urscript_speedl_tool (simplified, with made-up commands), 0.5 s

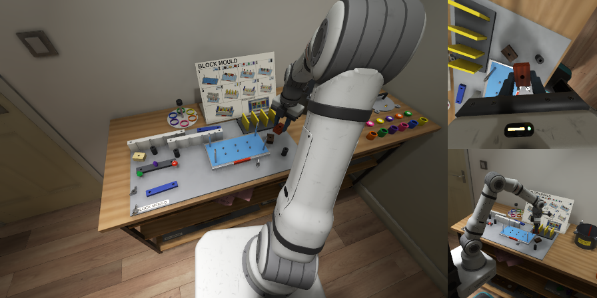R 239 527 555, 0 100 0, 70 0 -72, 33. Base. Camera 678, 0 77 63, 100 0 0

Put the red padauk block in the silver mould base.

speedl(in_tool([-0.130, -0.152, 0.009, -0.01, 0.00, 0.71]), a=5)
rq_move(195)
set_base([0.000, 0.000, 0.000])
